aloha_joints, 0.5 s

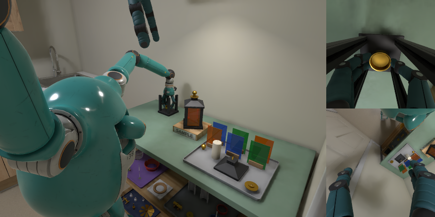R joints -6 146 82 88 -38 115 152, 237 -177 550, 25 0 -97, 0 100 0, 126, tips 0 -75 146, 12 74 147, -12 74 147. L joints 82 108 -110 74 -61 63 -70, 285 701 52, -3 1 -100, 74 -67 -3, 40, tips 0 29 145, 12 -28 146, -12 -28 146. Torso joints 478. Base. Camera 278 -582 561, -2 92 -38, 100 2 0
[1.439, 1.890, -1.925, 1.289, -1.059, 1.096, -1.216, 0.31, 0.000, 0.029, 0.145, 0.012, -0.028, 0.146, -0.012, -0.028, 0.146, -0.105, 2.554, 1.437, 1.527, -0.656, 2.014, 2.650, 1.00, 0.000, -0.075, 0.146, 0.012, 0.074, 0.147, -0.012, 0.074, 0.147, 0.478, 0.000, 0.000, 0.000]

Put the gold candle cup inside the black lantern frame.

[1.413, 1.872, -1.936, 1.281, -1.038, 1.062, -1.226, 0.27, 0.000, 0.029, 0.146, 0.012, -0.027, 0.146, -0.012, -0.027, 0.146, -0.105, 2.556, 1.437, 1.526, -0.655, 2.014, 2.650, 1.00, 0.000, -0.075, 0.146, 0.012, 0.074, 0.147, -0.012, 0.074, 0.147, 0.477, 0.000, 0.000, 0.000]
